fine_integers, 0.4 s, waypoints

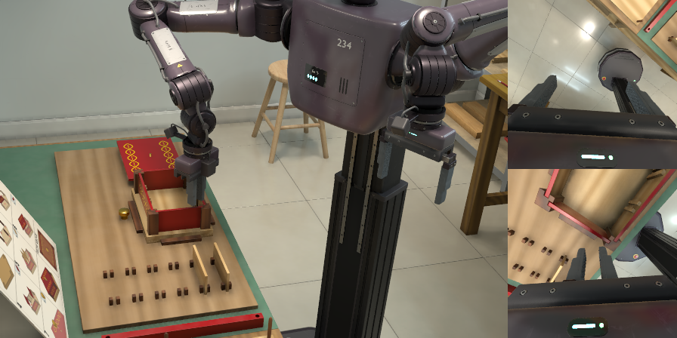R 341 -199 133, 0 0 -100, -99 -13 0, 20. L 360 363 425, 0 0 -100, 0 -100 0, 110. Base. Camera 1466 938 1103, -67 -57 -48, -67 74 6
34138,-19910,13315,23602,-20728,-23,2005,36034,36286,42524,-31413,17,33,11000,0,0,0

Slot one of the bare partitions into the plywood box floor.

38428,-9146,12117,17841,-25794,32,2005,36124,36415,42446,-31429,16,54,11000,-6,2,-2
